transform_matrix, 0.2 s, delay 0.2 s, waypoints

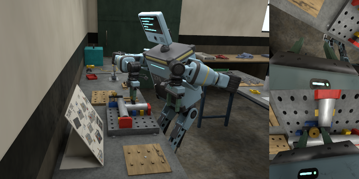R 423 103 146, 0 0 -100, 16 99 0, 45. L 390 466 215, 0 0 -100, -11 -99 0, 69. Base. Camera 1083 1223 649, -49 -81 -33, -86 50 4
right matrix: -0.987 0.161 0.001 0.423 0.161 0.987 -0.002 0.103 -0.001 -0.002 -1.000 0.146; gripper: 0.045
left matrix: 0.994 -0.111 -0.002 0.390 -0.111 -0.994 0.000 0.466 -0.001 0.001 -1.000 0.215; gripper: 0.069
base: 0.000 0.000 0.000

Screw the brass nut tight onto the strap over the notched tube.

right matrix: -0.740 -0.673 0.005 0.423 -0.673 0.740 -0.006 0.104 0.000 -0.008 -1.000 0.145
left matrix: 0.994 -0.111 -0.002 0.390 -0.111 -0.994 0.000 0.466 -0.002 0.001 -1.000 0.215
